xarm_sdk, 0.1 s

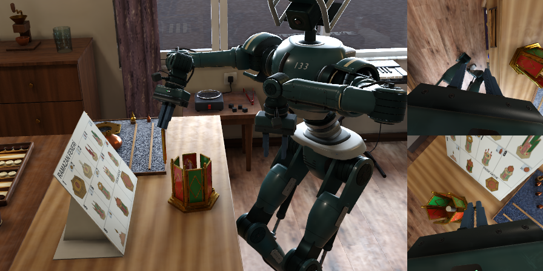R 525 -137 224, 52 21 -83, 39 -92 1, 7. L 338 192 197, 0 0 -100, 60 -80 0, 40. Base. Camera 1232 1194 880, -49 -76 -42, -83 56 -3
right.set_servo_cartesian([525.3, -137.0, 224.4, 179.4, -34.3, 23.0])
right.set_gripper_position(53)
left.set_servo_cartesian([337.9, 191.7, 197.1, -179.9, 0.0, 36.8])
left.set_gripper_position(310)
base.move(0.0, 0.0, 0.0)

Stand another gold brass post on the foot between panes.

right.set_servo_cartesian([513.1, -98.1, 198.7, 180.0, -34.5, 26.8])
right.set_gripper_position(0)
left.set_servo_cartesian([337.6, 191.8, 196.9, -179.9, 0.0, 36.8])
